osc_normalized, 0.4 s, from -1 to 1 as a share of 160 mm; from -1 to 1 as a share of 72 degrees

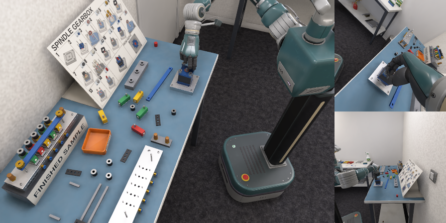R 453 -153 105, -1 2 -100, 33 94 1, 1, tips 13 38 123, 24 59 125, 6 50 123, -10 43 56, -22 41 51. Base. Camera 713 699 915, -11 -60 -79, -99 17 0

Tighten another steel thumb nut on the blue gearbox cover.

[0.000, 0.000, 0.000, 0.000, 0.000, 0.000, 0.85, -0.031, -0.065, 0.015, 0.007, 0.054, 0.009, 0.000, 0.029, 0.000, 0.000, 0.000, 0.000, 0.000, 0.000, 0.000, 0.000, 0.000, 0.000]
